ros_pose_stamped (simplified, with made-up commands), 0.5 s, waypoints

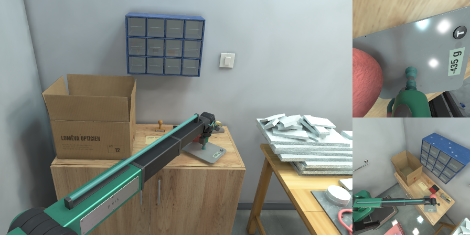R 788 -539 19, 0 0 -100, -64 -77 0, 0. Camera -387 -285 825, 89 -7 -46, -5 -100 6
pose: {position: {x: 0.7878, y: -0.5387, z: 0.0194}, orientation: {x: 0.940, y: -0.342, z: 0.000, w: 0.002}}
gripper: {position: 0.0000}

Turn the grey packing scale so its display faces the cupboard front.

pose: {position: {x: 0.7892, y: -0.5213, z: 0.0206}, orientation: {x: 0.864, y: -0.504, z: 0.002, w: -0.001}}
